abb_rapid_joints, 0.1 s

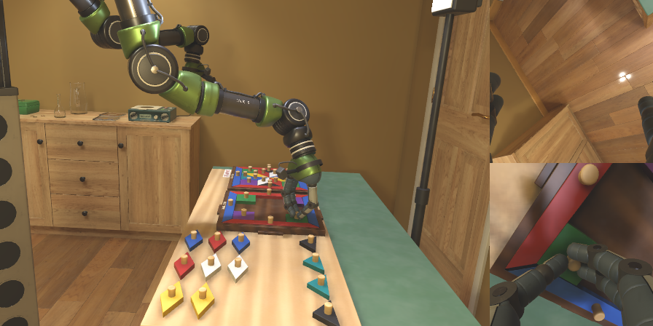R joints 29 9 69 -33 -67 -103, 450 -469 50, 2 11 -99, 9 99 12, 3, tips 0 -11 145, 12 5 145, -12 12 147. L joints 0 37 61 0 -110 0, 727 220 255, 48 0 -88, -88 0 -48, 126, tips 0 75 145, 12 -74 147, -12 -74 147. Torso joints 831. Base. Camera -350 -1049 427, 70 67 -25, 70 -71 4
T_ROB_R: MoveAbsJ [28.9,8.8,69.4,-33.0,-66.8,-103.4], vmax, fine, tool0;
T_ROB_R: g_MoveTo 2.6;
T_ROB_R: Set_thumb [0.0,-11.2,145.1];
T_ROB_R: Set_index [11.5,4.8,144.8];
T_ROB_R: Set_middle [-11.5,12.1,146.7];
T_ROB_L: MoveAbsJ [0.0,36.8,61.4,0.0,-109.6,0.0], vmax, fine, tool0;
T_ROB_L: g_MoveTo 126.1;
T_ROB_L: Set_thumb [0.0,75.2,145.4];
T_ROB_L: Set_index [11.5,-74.1,146.5];
T_ROB_L: Set_middle [-11.5,-74.1,146.5];
Set_torso [830.9];
Set_base [0.0,0.0,0.0];

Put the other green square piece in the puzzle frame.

T_ROB_R: MoveAbsJ [28.8,8.7,70.0,-33.0,-67.5,-103.1], vmax, fine, tool0;
T_ROB_R: g_MoveTo 8.5;
T_ROB_R: Set_thumb [0.0,-14.8,145.1];
T_ROB_R: Set_index [11.5,8.9,144.8];
T_ROB_R: Set_middle [-11.5,15.7,146.6];
T_ROB_L: MoveAbsJ [0.0,36.8,61.5,0.0,-109.6,0.0], vmax, fine, tool0;
Set_base [-0.1,0.0,0.0];
